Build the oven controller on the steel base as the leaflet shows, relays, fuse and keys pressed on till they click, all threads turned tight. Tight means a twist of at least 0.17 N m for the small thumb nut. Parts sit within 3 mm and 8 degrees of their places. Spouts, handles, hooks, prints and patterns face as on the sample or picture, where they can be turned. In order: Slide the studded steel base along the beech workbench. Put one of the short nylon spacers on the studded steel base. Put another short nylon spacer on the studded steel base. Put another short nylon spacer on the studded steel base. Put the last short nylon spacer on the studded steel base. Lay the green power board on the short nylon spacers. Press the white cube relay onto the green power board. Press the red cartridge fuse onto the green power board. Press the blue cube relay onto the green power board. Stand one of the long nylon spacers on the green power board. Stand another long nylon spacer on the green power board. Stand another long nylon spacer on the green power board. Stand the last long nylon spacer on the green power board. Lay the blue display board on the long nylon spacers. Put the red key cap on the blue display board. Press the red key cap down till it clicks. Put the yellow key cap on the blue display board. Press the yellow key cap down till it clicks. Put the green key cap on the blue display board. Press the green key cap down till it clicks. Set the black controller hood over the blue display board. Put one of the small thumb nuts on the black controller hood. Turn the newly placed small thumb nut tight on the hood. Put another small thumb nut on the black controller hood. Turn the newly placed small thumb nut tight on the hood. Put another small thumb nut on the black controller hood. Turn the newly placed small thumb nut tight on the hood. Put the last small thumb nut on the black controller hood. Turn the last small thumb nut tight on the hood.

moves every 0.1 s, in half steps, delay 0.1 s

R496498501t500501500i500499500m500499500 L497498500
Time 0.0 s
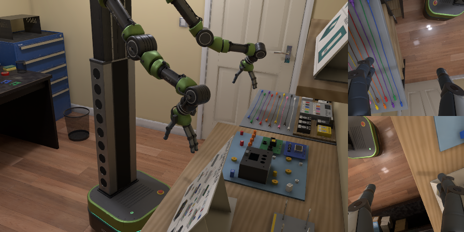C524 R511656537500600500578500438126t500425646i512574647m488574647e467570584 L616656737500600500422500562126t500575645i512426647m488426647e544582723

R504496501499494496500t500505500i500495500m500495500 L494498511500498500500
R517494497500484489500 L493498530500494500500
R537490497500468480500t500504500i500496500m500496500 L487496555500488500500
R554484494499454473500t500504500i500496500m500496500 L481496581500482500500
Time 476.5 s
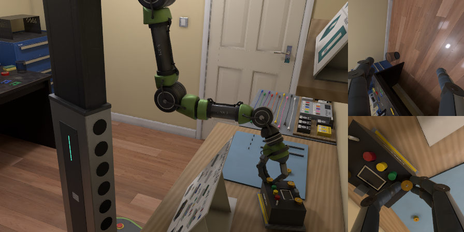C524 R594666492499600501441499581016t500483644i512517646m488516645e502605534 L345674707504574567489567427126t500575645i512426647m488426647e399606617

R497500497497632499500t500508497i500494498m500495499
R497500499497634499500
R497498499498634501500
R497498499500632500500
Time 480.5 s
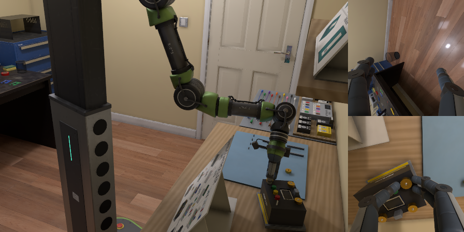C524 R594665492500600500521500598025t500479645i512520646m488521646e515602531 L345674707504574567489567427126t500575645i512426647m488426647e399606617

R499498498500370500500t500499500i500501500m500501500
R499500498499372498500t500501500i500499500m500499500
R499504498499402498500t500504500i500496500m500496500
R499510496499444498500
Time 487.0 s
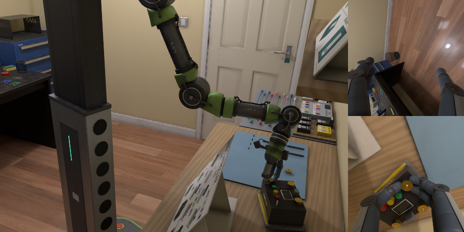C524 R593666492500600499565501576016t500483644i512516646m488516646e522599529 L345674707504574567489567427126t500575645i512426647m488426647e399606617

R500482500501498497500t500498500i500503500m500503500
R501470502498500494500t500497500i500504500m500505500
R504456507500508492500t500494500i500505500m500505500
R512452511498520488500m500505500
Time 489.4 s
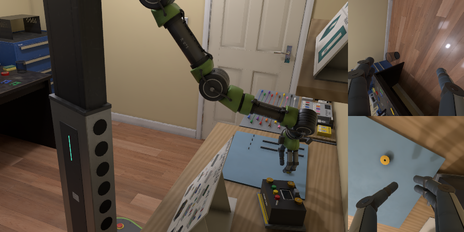C524 R618671524500600499501499400032t500475646i512524646m488524647e538590527 L346674707504574567489567427126t500575645i512426647m488426647e399606617

R528518537500590500500
R527520540499590498500
R527518540499590498500
R527518540499588498500
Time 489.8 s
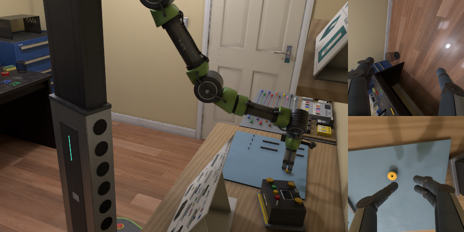C524 R624675531499600500449499414032t500475646i512524646m488524647e533594531 L346674707504574567489567427126t500575645i512426647m488426647e399606617

R525514532499574498500
R518512526499556498500
R511506515499534498500
hold
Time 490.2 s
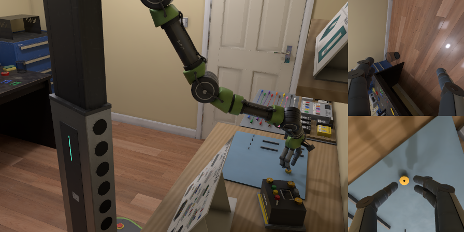C524 R628677537499600500418499443032t500475646i512524646m488524647e532594534 L345674707504574567489567427126t500575645i512426647m488426647e399606617

hold
hold
hold
R497500499
R497502499
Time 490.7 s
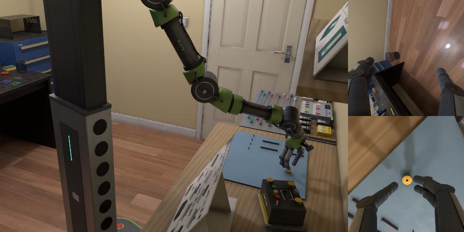C524 R628678537500600500416499446032t500475646i512524646m488524647e532595535 L345674707504574567489567427126t500575645i512426647m488426647e399606617

R495516497
R495528497501500497500
R495534497
R497532499
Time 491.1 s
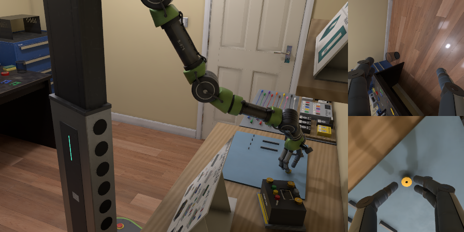C524 R628682537500600500416500446032t500475646i512524646m488524647e533594535 L345674707504574567489567427126t500575645i512426647m488426647e399606617

R497520499
hold
hold
Rt500505500i500497501m500495500
Rt500512500i500489501m500487500
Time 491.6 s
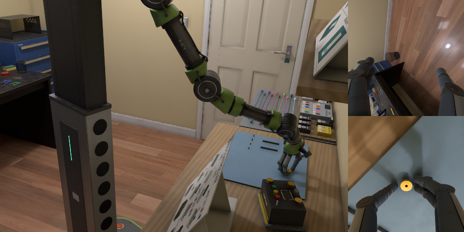C524 R628684537500600500416500446032t500475646i512524646m488524647e534593534 L345674707504574567489567427126t500575645i512426647m488426647e399606617

Rt500512500
Rt500503499i500498499m500496499
Rt500507497i500495497m500493497
Rt500514493i500490495m500489495
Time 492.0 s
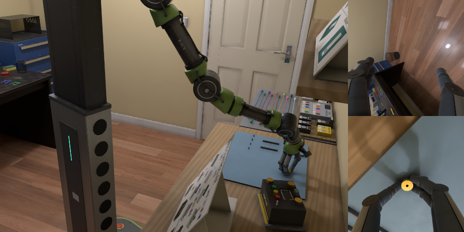C524 R628684537500600500416500446018t500482646i512517647m488518647e534593534 L345674707504574567489567427126t500575645i512426647m488426647e399606617

Rt500516493i500488496m500486495
hold
Rt500513495
Rm500486495
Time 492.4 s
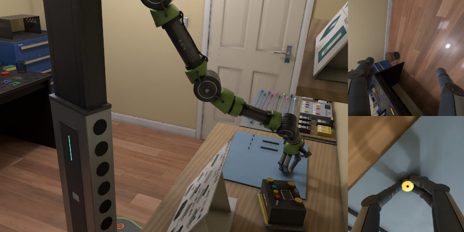C524 R628684537500600500416500446015t500485644i512516646m488517647e534593534 L345674707504574567489567427126t500575645i512426647m488426647e399606617

hold
hold
R499486498
R499470496
R495444491
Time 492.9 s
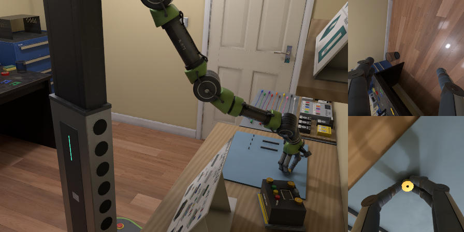C524 R628683537500600500416500446015t500485644i512516646m488517647e533594534 L346674707504574567489567427126t500575645i512426647m488426647e399606617

R490426482
R482420468
R474426451
R464442430
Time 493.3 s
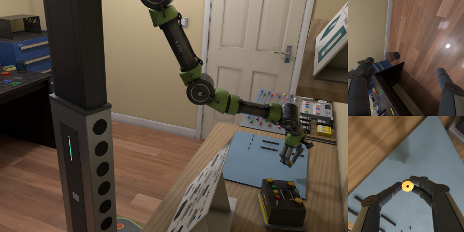C524 R626670532501600500416501446015t500485644i512516646m488517647e526597533 L345674707504574567489567427126t500575645i512426647m488426647e399606617

R456458411
R449470396
R445478389
R442482386
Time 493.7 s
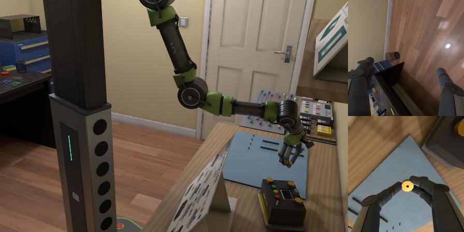C524 R618664516501600500416501446015t500485644i512516646m488517647e519600529 L345674707504574567489567427126t500575645i512426647m488426647e399606617

R443482384
R443482384
R443484384
R441484384
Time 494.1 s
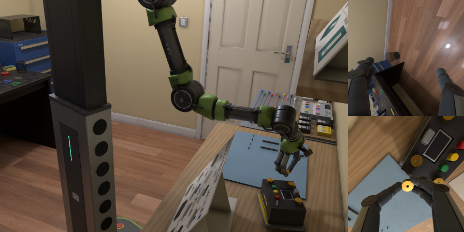C524 R608661496501600500416501446015t500485644i512516646m488517647e515601524 L345674707504574567489567427126t500575645i512426647m488426647e399606617

R443484384
R443482384
R443484384
R445488391
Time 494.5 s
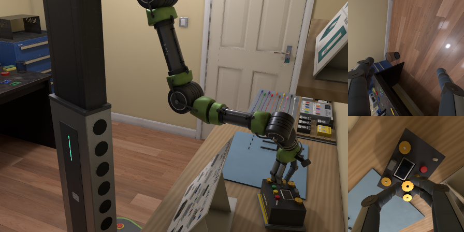C524 R598659476501600500416501446015t500485644i512516646m488517647e514600518 L345674707504574567489567427126t500575645i512426647m488426647e399606617

R451494404
R465508435
R482516464
R494516487
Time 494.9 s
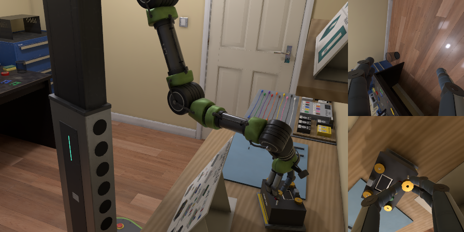C524 R592659462501600500416501446015t500485644i512516646m488517647e514598512 L345674706504574567489567427126t500575645i512426647m488426647e399606617

hold
hold
hold
hold
R499504503
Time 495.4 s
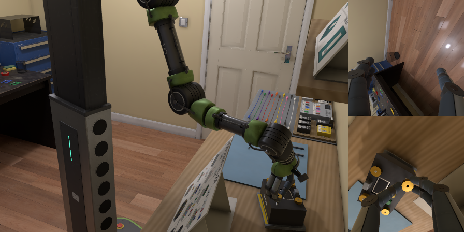C524 R592660462500600500416501446015t500485644i512516646m488517647e514598512 L345674707504574567489567427126t500575645i512426647m488426647e399606617

R501512504
R501516504
R501518502
R498518501
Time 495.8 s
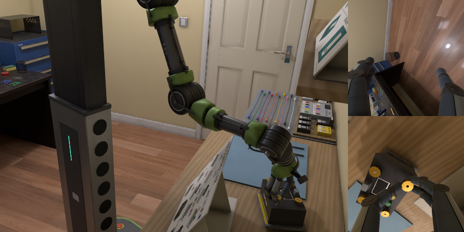C524 R592663462500600500416500446015t500485644i512516646m488517647e515598512 L345674707504574567489567427126t500575645i512426647m488426647e399606617

R498518501
R498512501
R498506501
hold
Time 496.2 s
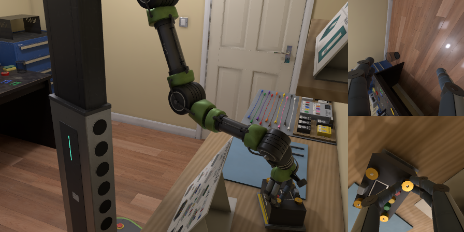C524 R592666462500600500416500446015t500484645i512516646m488517647e515598512 L345674707504574567489567427126t500575645i512426647m488426647e399606617

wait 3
Rt500512495i500491496m500488495
R497498503500504500500t500511496i500492497
R497496503500524500500t500510496m500489496
R499496503500546500500t500510497i500493498
R498498501500562500500t500509497m500490497
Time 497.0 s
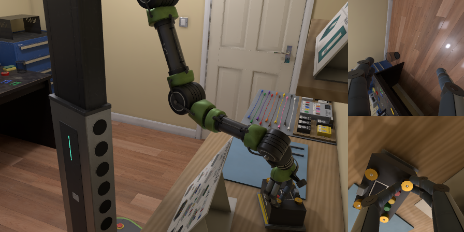C524 R592665462500600500412500452015t500484645i512515646m488516646e514599513 L346673706504574567489567427126t500575645i512426647m488426647e399606617

R498496501500564500500t500507498i500495499m500493498
R497492503500546500500t500503499i500498499m500497499
R497486503500516500500t500500499i500501500m500501500
R497486503500462500500t500498500i500502500m500502500
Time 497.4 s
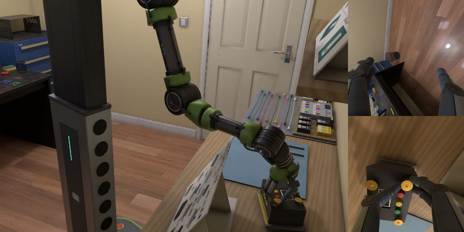C524 R592665462500600500402500483016t500483645i512516646m488516646e511600517 L345674707504574567489567427126t500575645i512426647m488426647e399606617

R496490501500414500500t500497499i500503499m500504500
R498494501500380500500m500504500
R500498500500368500500t500498500i500502500
R500498500502366499500i500502500m500502500
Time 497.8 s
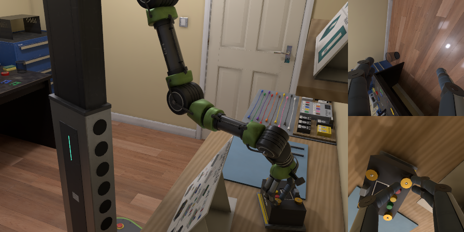C524 R591664463499600499422499438023t500480645i512519646m488520646e517596510 L345674707504574567489567427126t500575645i512426647m488426647e399606617

R498498501502366499500
R498496501502366499500t500498500i500502500m500501500
R498498501502374499500t500503501i500497501m500496501
R499502503503410501500
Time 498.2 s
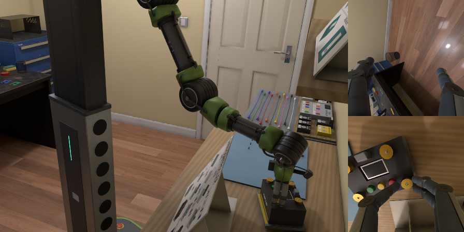C524 R591664463500600499490499400025t500479645i512521646m488521646e528588501 L345674707504574567489567427126t500575645i512426647m488426647e399606617

R497508503t500504500m500495500
Rt500502500m500498500
R498504501500508500500t500503499i500498499m500496499
R500500500498546501500t500507498i500495498m500493498
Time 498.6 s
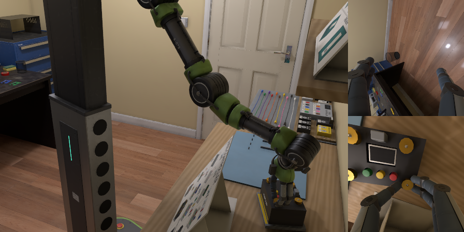C524 R591665463500600500520500402019t500482646i512518647m488518647e532585500 L346674707504574567489567427126t500575645i512426647m488426647e399606617

R500500500497590499500t500508497i500493498m500492497
R501500502499620498500i500494498
R500498500499632498500m500493498
R500498500501634497500t500508497i500494498m500493498
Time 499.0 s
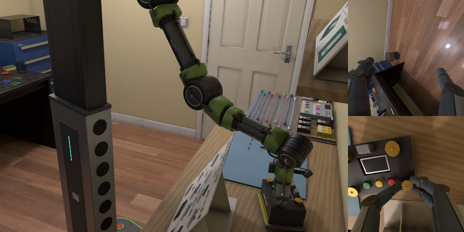C524 R591665463500600499469499405015t500484645i512516646m488516646e523592505 L345674707504574567489567427126t500575645i512426647m488426647e399606617

R500498500499636498500t500509497i500493498m500492497
R500498500499636498500
R498498501499628498500t500507497i500495498m500494498
R498492501499588498500t500502499i500498499m500498499
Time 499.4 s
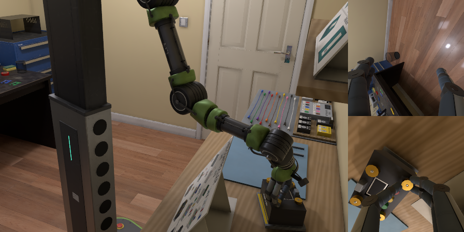C524 R592665463499600500410499457014t500484645i512516646m488515646e513599515 L345674707504574567489567427126t500575645i512426647m488426647e399606617

R498488501499538498500t500499500i500501500m500501500
R496488501500468500500t500498500i500502500m500503500
R496492501498414501500t500497500i500503500m500504500
R496496501500380500500t500496500i500503500m500505500
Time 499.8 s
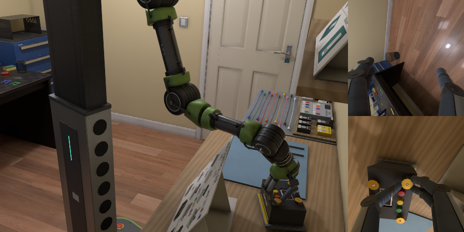C524 R592664463499600500404499472019t500482645i512518646m488517646e513599515 L345674707504574567489567427126t500575645i512426647m488426647e399606617

R498498501500368500500i500502500
R499498498502366499500m500503500
R499498498502364499500t500498500i500501500
R498498501502364499500
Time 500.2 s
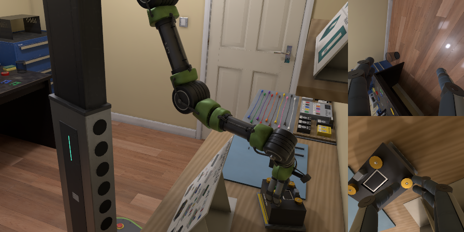C524 R591664463500600499452499412025t500479645i512521646m488521646e523592505 L345674707504574567489567427126t500575645i512426647m488426647e399606617

R497498503503372501500t500503500i500496500m500496500
R497502505503412501500
R499506503i500496500m500495500
R499508503500488500500t500504500i500496500m500495500
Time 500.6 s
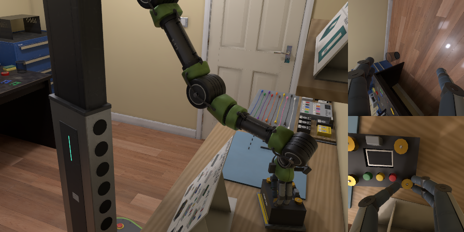C524 R591664463500600500517500401021t500481645i512518646m488519646e532585500 L346674707504574567489567427126t500575645i512426647m488426647e399606617

R498504501500506500500t500501500i500499500m500499500
R498502501500546500500t500503499i500497499m500497499
R498500501500588500500t500506498i500494498m500495498
R500500500500620500500t500508496i500493497m500493497
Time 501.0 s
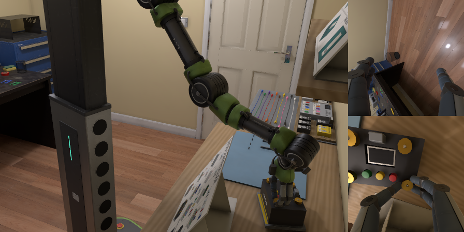C524 R591665463500600500506500400017t500483645i512516646m488517646e529587501 L345674707504574567489567427126t500575645i512426647m488426647e399606617

R500498500499632498500t500507497i500494498
R498498501499636498500t500508497i500493498m500493498
R498498501499638498500
R498498501499638498500
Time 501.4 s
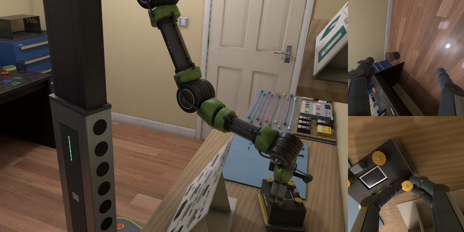C524 R592665463499600499435499424014t500484644i512515646m488516646e518596509 L345674707504574567489567427126t500575645i512426647m488426647e399606617

R498496501499630498500t500506498i500495498m500495498
R498492501499590498500t500502499i500498499m500499499
R499488503499538498500t500499500i500501500m500501500
R497488503499468498500t500498500i500502500m500503500
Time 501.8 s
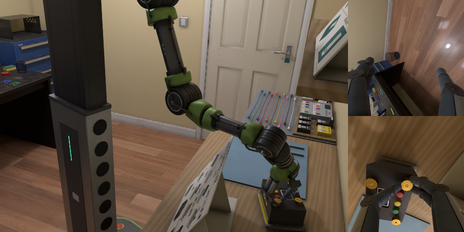C524 R592665462499600500402499482016t500483644i512516646m488516646e511600517 L346674707504574567489567427126t500575645i512426647m488426647e399606617

R497490503499414498500t500497500i500503500m500504500
R496494501500380500500m500503500
R500496500502368499500
R499498498502366499500t500499500i500502500m500502500
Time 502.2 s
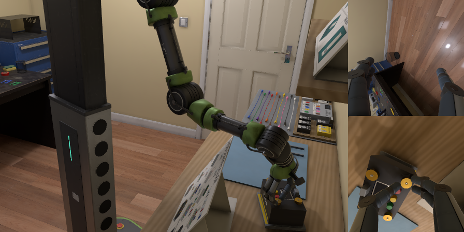C524 R591664463499600499422499438022t500480644i512519646m488519646e517596510 L345674707504574567489567427126t500575645i512426647m488426647e399606617

R500498500502366499500i500502500
R498498501502366499500t500499500
R497498503501374502500t500502501i500497500m500497501
R497502503501412502500
